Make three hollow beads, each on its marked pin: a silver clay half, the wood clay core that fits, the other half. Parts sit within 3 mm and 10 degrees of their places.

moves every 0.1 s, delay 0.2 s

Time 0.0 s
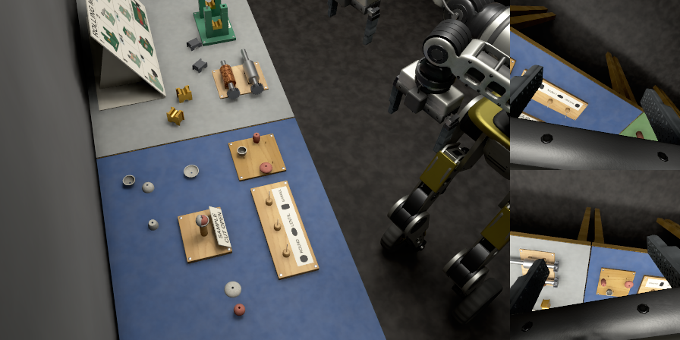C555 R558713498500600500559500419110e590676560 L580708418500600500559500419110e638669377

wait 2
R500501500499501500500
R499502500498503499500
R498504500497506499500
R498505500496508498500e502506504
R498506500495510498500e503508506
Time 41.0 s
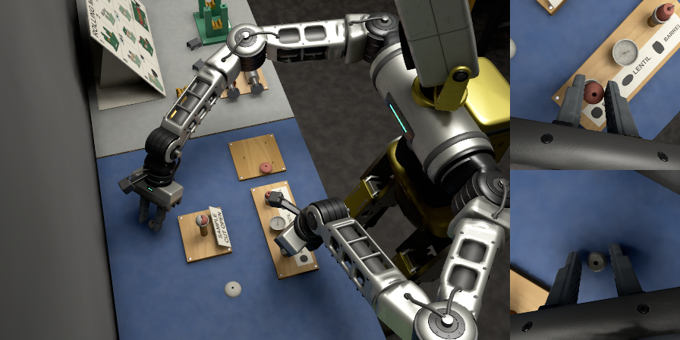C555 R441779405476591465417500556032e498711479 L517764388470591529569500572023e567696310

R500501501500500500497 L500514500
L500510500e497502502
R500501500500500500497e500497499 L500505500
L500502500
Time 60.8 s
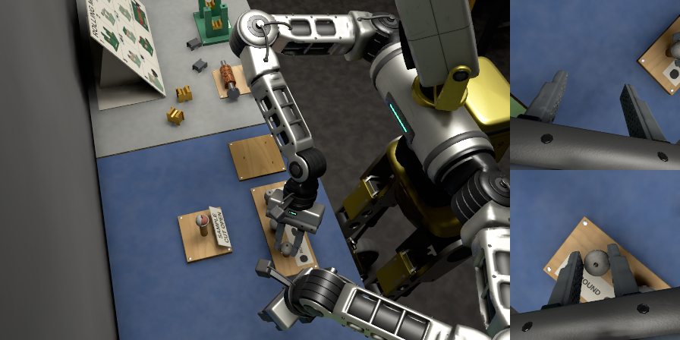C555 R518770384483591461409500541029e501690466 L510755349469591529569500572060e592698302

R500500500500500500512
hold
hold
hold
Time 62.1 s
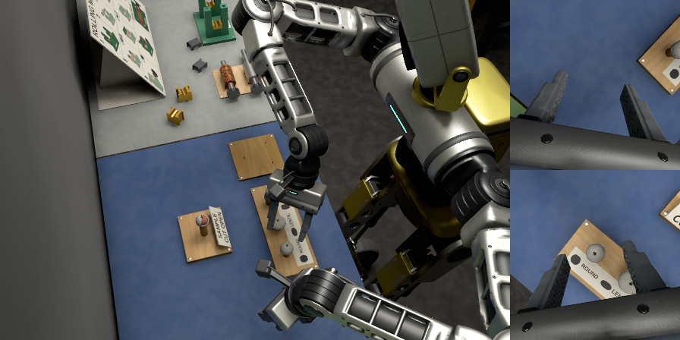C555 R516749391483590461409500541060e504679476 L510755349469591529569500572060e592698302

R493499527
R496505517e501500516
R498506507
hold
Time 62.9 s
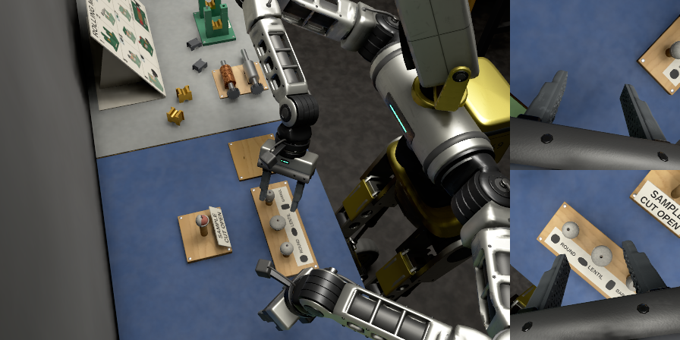C555 R514749401483591461409500541060e504678489 L510755349469591529569500572060e592698302

hold
hold
hold
hold
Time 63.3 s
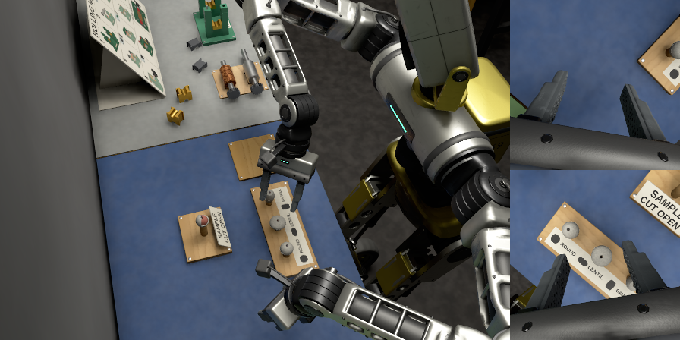C555 R514749401483591461409500541060e504678489 L510755349469591529569500572060e592698302

done
